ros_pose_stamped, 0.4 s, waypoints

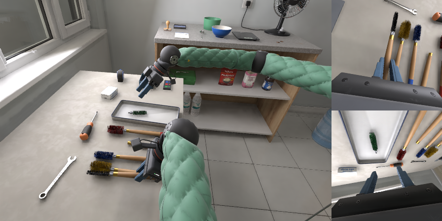R 921 -381 145, 56 35 -75, -45 89 8, 55. L 805 -11 83, 52 7 -85, 15 -99 1, 16. Camera 680 308 577, 14 -79 -59, -98 -20 4
right_pose: {position: {x: 0.9215, y: -0.3809, z: 0.1454}, orientation: {x: -0.205, y: 0.912, z: 0.118, w: 0.335}}
right_gripper: {position: 0.0553}
left_pose: {position: {x: 0.8047, y: -0.0111, z: 0.0826}, orientation: {x: -0.959, y: -0.074, z: -0.275, w: 0.014}}
left_gripper: {position: 0.0164}

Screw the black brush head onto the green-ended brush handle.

right_pose: {position: {x: 0.9521, y: -0.3898, z: 0.0985}, orientation: {x: -0.148, y: 0.928, z: 0.059, w: 0.337}}
left_pose: {position: {x: 0.8027, y: -0.0099, z: 0.0247}, orientation: {x: -0.959, y: -0.089, z: -0.267, w: 0.024}}
left_gripper: {position: 0.0002}
